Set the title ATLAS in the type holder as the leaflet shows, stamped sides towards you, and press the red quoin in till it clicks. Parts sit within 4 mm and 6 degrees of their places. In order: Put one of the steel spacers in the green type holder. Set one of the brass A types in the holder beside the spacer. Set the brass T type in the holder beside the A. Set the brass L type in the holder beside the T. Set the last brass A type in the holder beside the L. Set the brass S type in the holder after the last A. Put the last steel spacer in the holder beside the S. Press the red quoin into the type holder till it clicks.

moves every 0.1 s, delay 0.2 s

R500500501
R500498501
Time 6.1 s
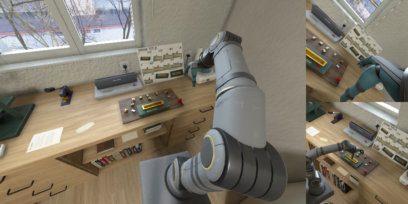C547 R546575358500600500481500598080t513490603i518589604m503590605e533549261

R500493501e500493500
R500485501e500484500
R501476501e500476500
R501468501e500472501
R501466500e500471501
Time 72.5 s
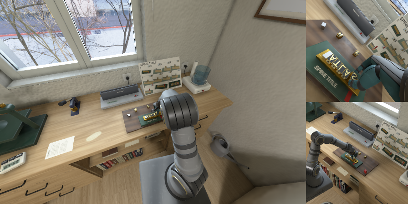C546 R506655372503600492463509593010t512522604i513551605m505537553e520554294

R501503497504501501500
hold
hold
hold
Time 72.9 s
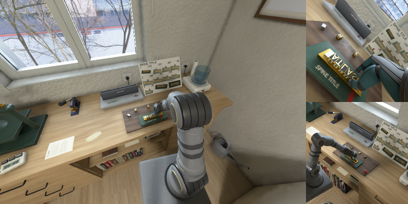C546 R506657371500600500464500593009t512522604i513552606m505537553e524553294

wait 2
Rt501509498i501492498
Rt500503499i500497499
R500499500t500499500i500501500
R500497501t500498500i500501500
R499487501500499500500t500498500i500501500
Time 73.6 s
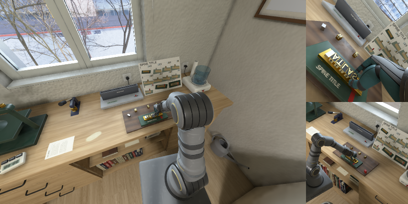C546 R506657370500600500464500593010t512522604i513553606m505537553e524553294

R494477501500497500500t500498500i500502500
R475476501500490500500t500494500i500507500m500500501
R454481502500483500500t501495500i500508499m500499504
R437490503500477500500t501498500
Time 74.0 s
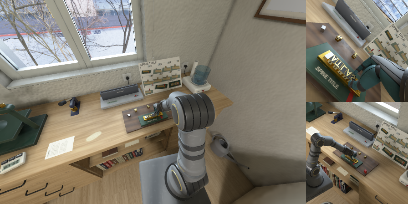C546 R505652370500600500462500593013t512520604i513555606m505537553e524551290

R428495504500473500500i500503500m500500505
R424498503500472500500i500501500m500500505
R423500503500471500500m500500505
R423500503500471500500
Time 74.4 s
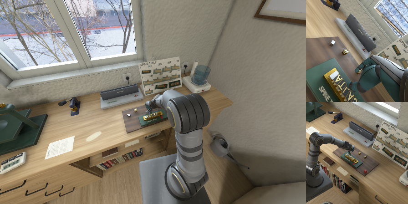C546 R486649372500600500441500581020t513517604i513562605m505536558e518554294

R425502503500472501500
R438508502500477501500
R454515502500483501500
R473518501e486517515
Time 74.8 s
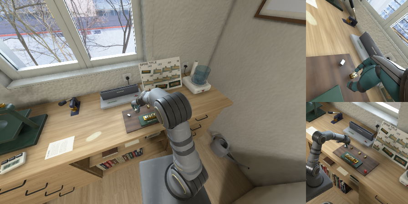C546 R459650372501600500418501557019t513517604i513562605m505536562e510560301

R487516501e491512510
R496510500
R500505500
hold
